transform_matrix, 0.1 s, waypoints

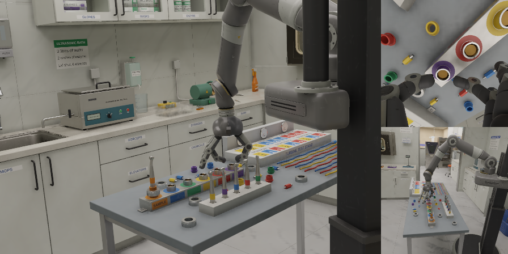R 625 72 884, -1 -3 -100, 40 92 -3, 34, tips 0 -31 158, 30 106 171, 0 26 160, -30 106 170. Base. Camera -856 693 1338, 94 -30 -19, -31 -95 -6
matrix: -0.917 0.398 -0.014 0.625 0.398 0.917 -0.031 0.072 0.000 -0.034 -0.999 0.884; gripper: 0.034; thumb: 0.000 -0.031 0.158; index: 0.030 0.106 0.171; middle: 0.000 0.026 0.160; ring: -0.030 0.106 0.170
base: 0.000 0.000 0.000

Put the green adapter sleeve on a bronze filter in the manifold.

matrix: -0.917 0.398 -0.006 0.625 0.398 0.917 -0.005 0.071 0.003 -0.007 -1.000 0.898; gripper: 0.040; thumb: 0.000 -0.033 0.158; index: 0.030 0.121 0.160; middle: 0.000 0.030 0.160; ring: -0.030 0.121 0.160
base: 0.000 0.000 0.001
